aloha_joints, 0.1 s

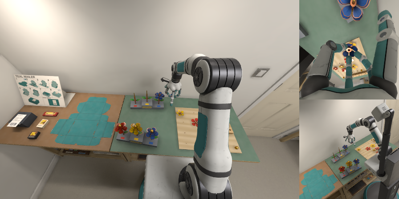R joints -5 34 92 0 54 84, 638 51 230, 0 0 -100, 19 -98 0, 28, tips 0 -21 146, 97 -32 141, 13 18 146, -14 18 146, -97 -32 141. Torso joints 802. Base. Camera 20 192 894, 64 4 -76, 7 -100 0
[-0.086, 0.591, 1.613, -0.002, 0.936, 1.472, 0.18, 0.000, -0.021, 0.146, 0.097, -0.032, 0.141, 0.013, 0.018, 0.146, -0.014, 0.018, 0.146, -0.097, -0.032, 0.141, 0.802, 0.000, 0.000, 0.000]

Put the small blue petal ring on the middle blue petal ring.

[-0.156, 0.651, 1.471, -0.003, 1.020, 1.595, 0.08, 0.000, -0.016, 0.144, 0.097, -0.031, 0.141, 0.011, 0.016, 0.145, -0.012, 0.016, 0.145, -0.097, -0.032, 0.140, 0.802, 0.000, 0.000, 0.000]
